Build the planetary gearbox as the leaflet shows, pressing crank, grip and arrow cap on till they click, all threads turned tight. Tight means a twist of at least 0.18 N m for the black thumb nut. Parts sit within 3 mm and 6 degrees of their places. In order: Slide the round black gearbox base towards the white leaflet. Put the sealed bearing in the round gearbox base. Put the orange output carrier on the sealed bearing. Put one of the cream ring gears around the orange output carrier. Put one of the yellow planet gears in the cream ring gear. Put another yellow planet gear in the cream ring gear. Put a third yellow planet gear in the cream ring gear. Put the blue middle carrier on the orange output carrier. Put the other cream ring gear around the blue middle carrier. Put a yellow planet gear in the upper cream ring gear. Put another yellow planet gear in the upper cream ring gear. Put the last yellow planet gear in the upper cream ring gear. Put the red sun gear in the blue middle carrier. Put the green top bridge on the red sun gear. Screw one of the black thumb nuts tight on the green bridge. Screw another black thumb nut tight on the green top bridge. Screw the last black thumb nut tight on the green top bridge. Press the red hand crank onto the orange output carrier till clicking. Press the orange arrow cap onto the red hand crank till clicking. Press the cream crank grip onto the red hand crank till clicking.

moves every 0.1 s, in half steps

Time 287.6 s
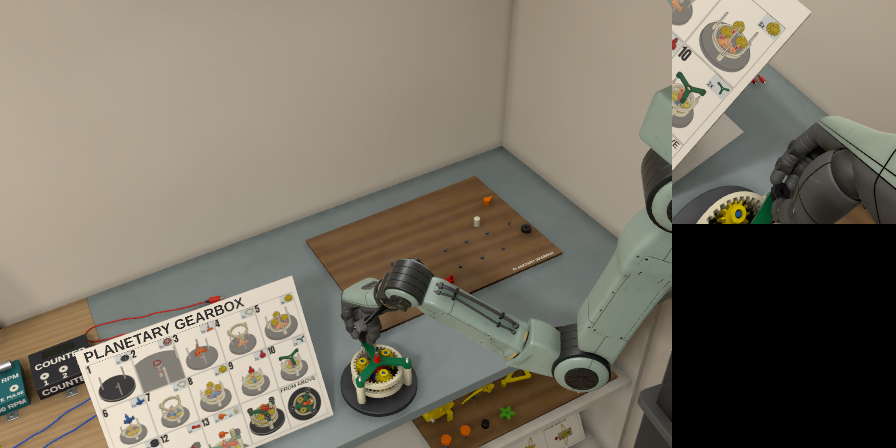C540 R491787514499600500448499585014t514539648i531569649m508574649r487551567e588766474

R503500503500534500500t512523493
R503500503500522500500
hold
hold
Rt508517494i498493497m500491496
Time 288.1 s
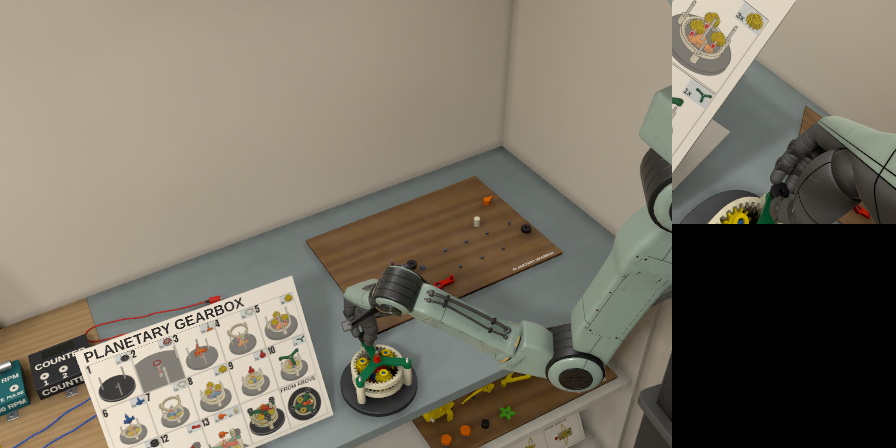C540 R491787514499600501462499592014t517539648i531570649m508573649r487551567e585765473

R500500503t503506499i499498499m500497499
Rt500499500i500501500m500501500
hold
Rt501500500i500501500m500501500
Ri500501500m500501500
Rt501498500i500503500m500503500
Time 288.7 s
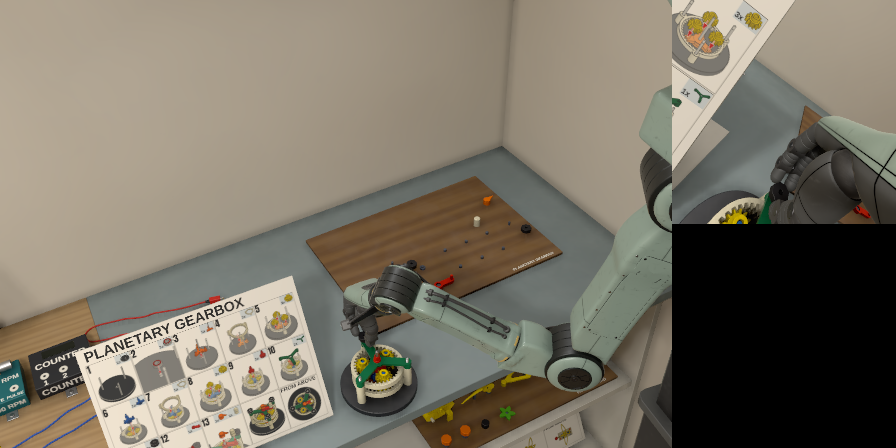C540 R491787514499600501462499593019t516536648i532573650m508575650r487551567e584765473

Rt502494500i500509500m500507500r500499503
Rt503493500i499511500r500498507
Rt502496500i499507500r500497508
Ri499502500r500499507
Rr500500505
